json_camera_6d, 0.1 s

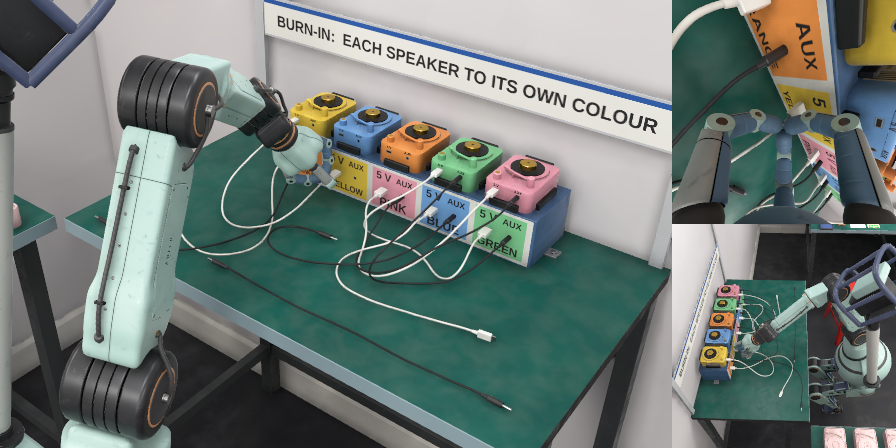R -18 -86 1562, 48 43 77, 87 -33 -36, 4, tips 0 -11 132, 8 5 132, -9 5 132. Base. Camera 828, 1 -84 -54
{"arm": {"position": [-0.018, -0.086, 1.562], "rotation": [-0.094, -0.844, 0.528, 0.872, -0.326, -0.365], "gripper": 0.004, "thumb": [0.000, -0.011, 0.132], "index": [0.008, 0.005, 0.132], "middle": [-0.009, 0.005, 0.132]}, "base": [0.000, 0.000, 0.000]}

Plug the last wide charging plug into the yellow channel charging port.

{"arm": {"position": [-0.028, -0.094, 1.541], "rotation": [-0.084, -0.827, 0.556, 0.884, -0.319, -0.341], "gripper": 0.017, "thumb": [0.000, -0.018, 0.132], "index": [0.015, 0.009, 0.132], "middle": [-0.015, 0.008, 0.133]}, "base": [0.000, 0.000, 0.000]}
